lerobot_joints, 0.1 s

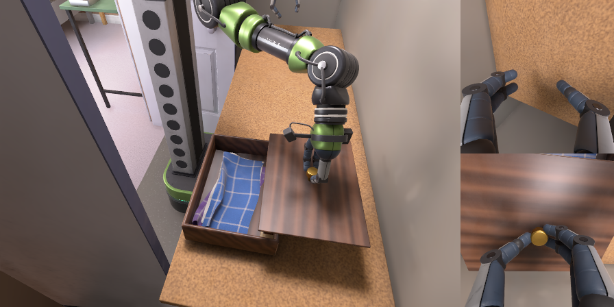R joints 39 8 84 -28 -63 -132, 433 -563 958, 0 0 -100, -18 98 0, 16, tips 0 -16 144, 12 18 147, -12 17 146. L joints 33 -22 117 -8 -107 -34, 317 351 974, 43 1 -90, -90 0 -43, 63, tips 0 40 146, 12 -40 147, -12 -39 146. Torso joints 833. Base. Camera 324 -982 1451, -14 66 -74, 98 20 0
{"right_j1.pos": 38.8, "right_j2.pos": 8.1, "right_j3.pos": 83.9, "right_j4.pos": -28.3, "right_j5.pos": -62.5, "right_j6.pos": -132.3, "right_grip.pos": 13, "right_thumb_x.pos": 0.0, "right_thumb_y.pos": -15.9, "right_thumb_z.pos": 144.4, "right_index_x.pos": 11.5, "right_index_y.pos": 17.7, "right_index_z.pos": 146.6, "right_middle_x.pos": -11.5, "right_middle_y.pos": 17.3, "right_middle_z.pos": 146.0, "left_j1.pos": 32.8, "left_j2.pos": -21.7, "left_j3.pos": 116.9, "left_j4.pos": -8.3, "left_j5.pos": -107.1, "left_j6.pos": -34.3, "left_grip.pos": 50, "left_thumb_x.pos": 0.0, "left_thumb_y.pos": 40.5, "left_thumb_z.pos": 145.7, "left_index_x.pos": 11.5, "left_index_y.pos": -39.7, "left_index_z.pos": 146.7, "left_middle_x.pos": -11.5, "left_middle_y.pos": -38.8, "left_middle_z.pos": 146.2, "t1.pos": 832.9, "forward.pos": 0.0, "left.pos": 0.0, "turn_left.pos": 0.0}

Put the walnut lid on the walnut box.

{"right_j1.pos": 45.0, "right_j2.pos": 0.3, "right_j3.pos": 93.1, "right_j4.pos": -24.7, "right_j5.pos": -61.1, "right_j6.pos": -139.3, "right_grip.pos": 1, "right_thumb_x.pos": 0.0, "right_thumb_y.pos": 10.6, "right_thumb_z.pos": 130.7, "right_index_x.pos": 11.5, "right_index_y.pos": -6.2, "right_index_z.pos": 136.5, "right_middle_x.pos": -11.5, "right_middle_y.pos": -3.7, "right_middle_z.pos": 137.0, "left_j1.pos": 32.8, "left_j2.pos": -21.6, "left_j3.pos": 116.8, "left_j4.pos": -8.3, "left_j5.pos": -107.1, "left_j6.pos": -34.3, "left_grip.pos": 50, "left_thumb_x.pos": 0.0, "left_thumb_y.pos": 40.1, "left_thumb_z.pos": 145.5, "left_index_x.pos": 11.5, "left_index_y.pos": -39.6, "left_index_z.pos": 146.7, "left_middle_x.pos": -11.5, "left_middle_y.pos": -38.6, "left_middle_z.pos": 146.2, "t1.pos": 833.1, "forward.pos": 0.0, "left.pos": 0.1, "turn_left.pos": 0.0}
